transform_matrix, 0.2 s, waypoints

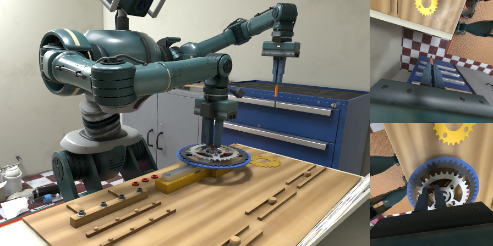R 392 25 73, 1 0 -100, 100 -1 1, 16. L 408 346 233, 0 0 -100, -100 -3 0, 4. Base. Camera 875 -647 321, -64 73 -23, 75 67 4
right matrix: 0.007 1.000 0.006 0.392 1.000 -0.007 0.001 0.025 0.001 0.006 -1.000 0.073; gripper: 0.016
left matrix: 0.026 -1.000 -0.003 0.408 -1.000 -0.026 -0.002 0.346 0.002 0.003 -1.000 0.233; gripper: 0.004
base: 0.000 0.000 0.000

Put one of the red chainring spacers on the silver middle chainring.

right gripper: 0.027
left gripper: 0.000
